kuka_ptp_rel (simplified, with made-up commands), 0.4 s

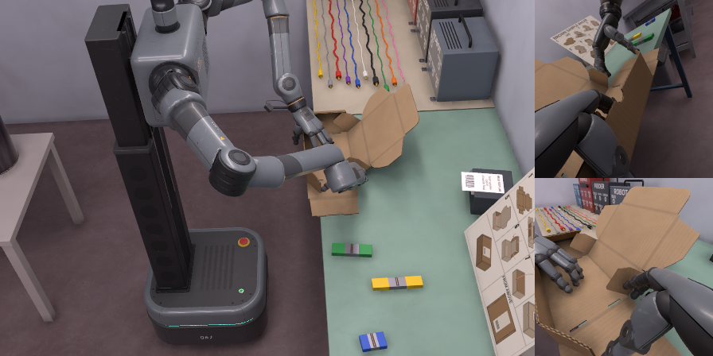R joints 51 72 -75 104 118 -31 -8, 505 -159 849, -36 41 -84, 81 58 -6, 96, tips 16 -9 123, 29 108 123, 6 102 124, -18 102 121. L joints 72 58 -121 115 -24 -23 112, 420 33 808, 3 -14 -99, -66 74 -12, 96, tips 17 18 119, 29 -108 123, 6 -112 122, -18 -112 119. Torso joints 684. Base. Camera 406 -1508 2181, -6 72 -69, 100 1 -7

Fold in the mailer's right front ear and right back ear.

R: PTP_REL {A1 -1.38, A2 1.59, A3 -0.07, A4 2.08, A5 0.15, A6 2.85, A7 1.10}
R: GRIP(95.7)
R: SET_thumb({thumb_x 0.0, thumb_y -5.8, thumb_z -3.1})
R: SET_index({index_x 0.6, index_y 5.8, index_z -4.5})
R: SET_middle({middle_x 0.0, middle_y 5.6, middle_z -2.5})
R: SET_ring({ring_x -0.6, ring_y 5.6, ring_z -2.5})
